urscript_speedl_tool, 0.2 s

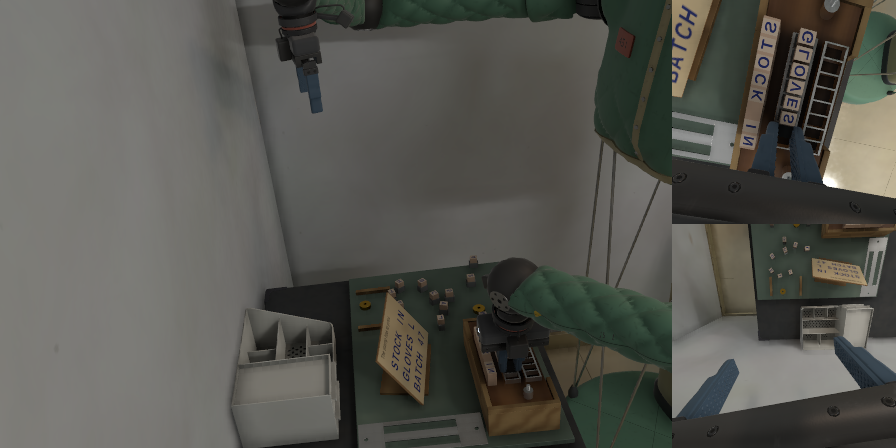R -106 433 1211, 0 100 0, 22 0 -98, 110. L 196 856 898, 0 98 22, 100 -1 1, 15. Camera 961, -7 51 86, 99 13 0

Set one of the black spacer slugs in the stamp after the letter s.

speedl(in_tool([0.000, 0.000, 0.000, 0.00, 0.00, 0.00]), a=5) # right
rq_move(0) # right
speedl(in_tool([0.001, -0.002, -0.003, -0.02, 0.01, 0.00]), a=5) # left
rq_move(185) # left
